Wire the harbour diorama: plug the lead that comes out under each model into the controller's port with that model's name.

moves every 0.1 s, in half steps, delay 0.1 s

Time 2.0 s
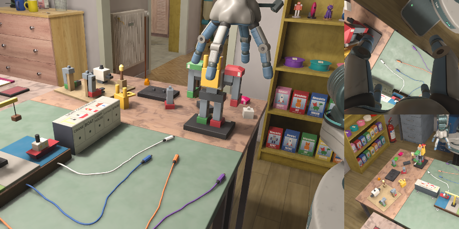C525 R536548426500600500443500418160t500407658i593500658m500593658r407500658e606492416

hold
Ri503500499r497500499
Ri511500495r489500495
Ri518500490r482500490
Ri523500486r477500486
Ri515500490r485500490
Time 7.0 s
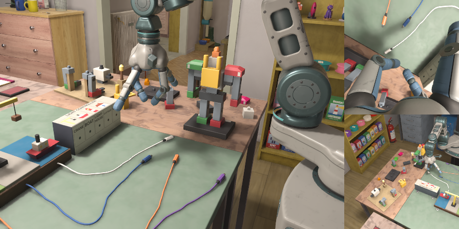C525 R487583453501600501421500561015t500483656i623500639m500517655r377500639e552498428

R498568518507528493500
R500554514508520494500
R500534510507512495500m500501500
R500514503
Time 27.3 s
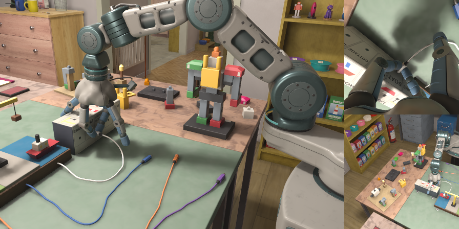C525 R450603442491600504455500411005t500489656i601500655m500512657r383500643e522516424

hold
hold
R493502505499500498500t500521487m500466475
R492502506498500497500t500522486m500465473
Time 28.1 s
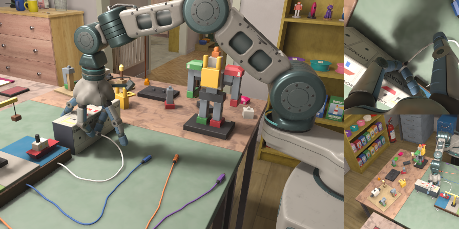C525 R449603442494600504454500411004t500489656i601500655m500512657r386500645e520517424

R490504507503500508500r507500504
R490506507504500509500
R493506505
R495504503501502502500
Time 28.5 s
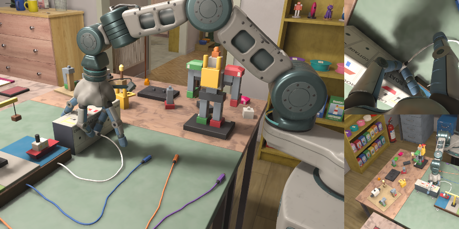C525 R448603442490599505454500411004t500489656i601500655m500512657r388500647e521516424

R497504502499502498500
R500504500
Rr504500503
hold
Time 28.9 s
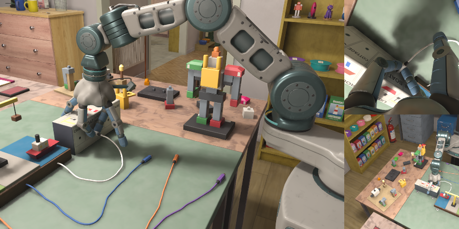C525 R449603442491599505454500411004t500489656i601500655m500512657r388500646e521516424

hold
R498504501
R497504502t500517490m500472481r504500503
Rt500506497m500490495r501500501
Rt500499500m500501500r501500500
Rt500497500m500503500r501500500
Rt500495500m500505500
Rt500493500i511500493m500507500r495500497
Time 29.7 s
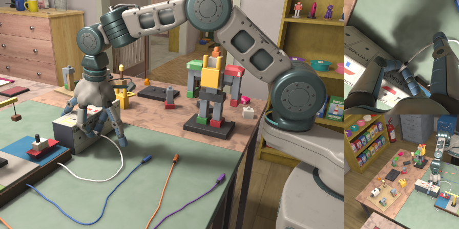C525 R448603442491599505454500411009t500486656i601500655m500514657r387500646e521516424

Rt500493501i514500491m500507500r491500494
Rt500497501i514500491m500504500
R500496500i514500490r495500496
R504488499502500503500i510500492r497500497
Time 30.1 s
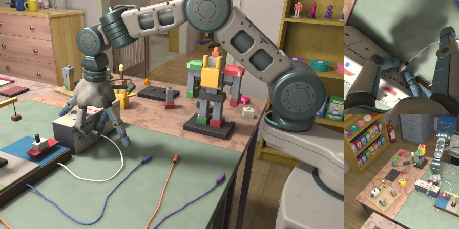C525 R448603442491599505453500412023t500479657i615500646m500521657r379500640e521516424

R511474495506500508500i507500494m500499500
R530456487504506509500i504500496
R547446479502514506500
R553456478501526502500
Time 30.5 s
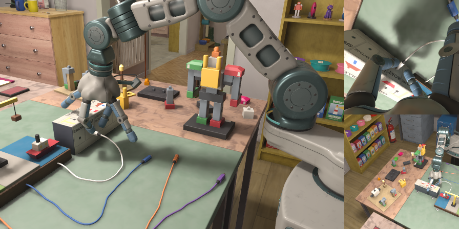C525 R452597441486599508451500413022t500480657i623500639m500520657r377500638e527511423

R547474479500534497500
R539490482497538495500
R532498487497538495500
R529502489498538497500
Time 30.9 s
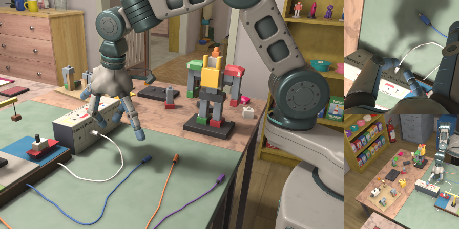C525 R462592437489599510431500428021t500480657i624500638m500520657r376500638e536503419

R526504489499536498500
R525506490499536498500
R526508492499538498500
R525508490499538498500
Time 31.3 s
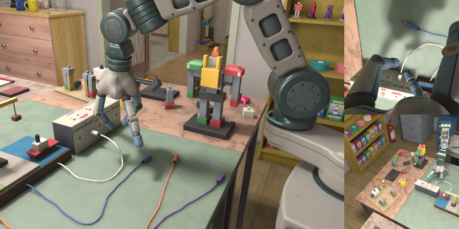C525 R468593435493599512414500450021t500480657i624500638m500520657r376500638e538502418

R523508491499536498500
R523508491497536500500
R524508493497538500500
R524508493497538500500
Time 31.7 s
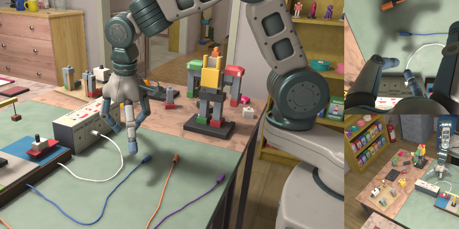C525 R473594433496599512403500475021t500480657i624500638m500520657r376500638e540500416

R525508490499538498500
R525508490499536498500e511500502
R523506491497536500500
R525508494497538500500
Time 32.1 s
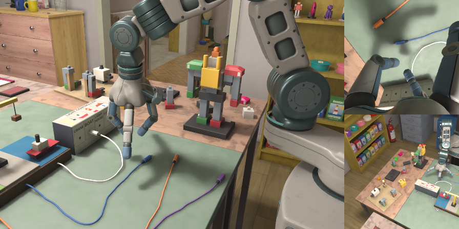C525 R478596431500599512400500503021t500480657i624500638m500520657r376500638e542500416

R524508493498538501500
R523508491498536501500
R525506490497536500500
R525508490497536500500
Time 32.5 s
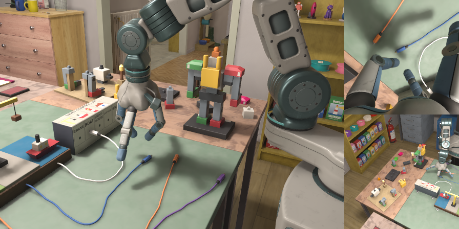C525 R483598429503599510405500531021t500480657i624500638m500520657r376500638e544499416

R523508491498536501500
R518504495498528501500
R512502496500518500500
R506502498499508498500
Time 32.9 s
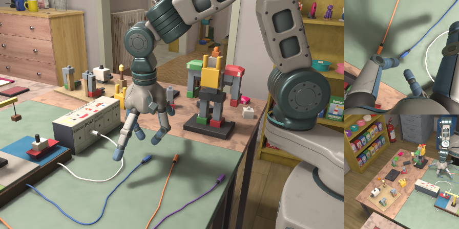C525 R488599427504600508414500552021t500480657i624500638m500520657r376500638e547497416

hold
hold
hold
R498510497
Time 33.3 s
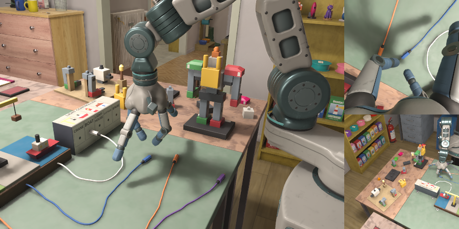C525 R488599427505600507415500553021t500480657i624500638m500520657r376500638e547497416

R495520493
R493536490
R492546489
R494544492
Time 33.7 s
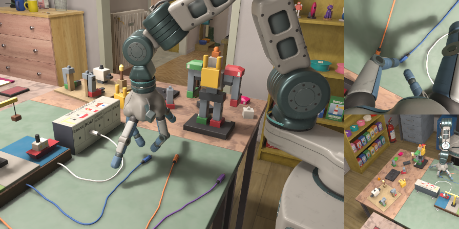C525 R487605426505600507415501553021t500480657i624500638m500520657r376500638e544499416

R497536495
R499524498
R500516500
R500508500
